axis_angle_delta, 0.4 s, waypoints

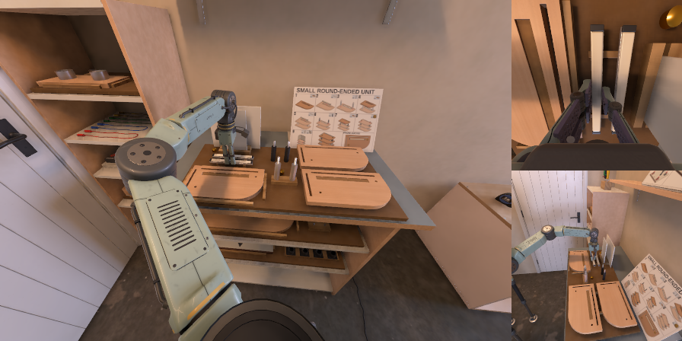R 833 170 49, 0 -1 -100, 100 0 0, 16. Base. Head 5 40. Camera 241 7 488, 76 7 -64, 9 -100 0

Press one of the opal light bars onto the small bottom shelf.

position: -1.3 0.1 2.7; rotation: 0.01 -0.87 -0.49 0.1; gripper: 0.0
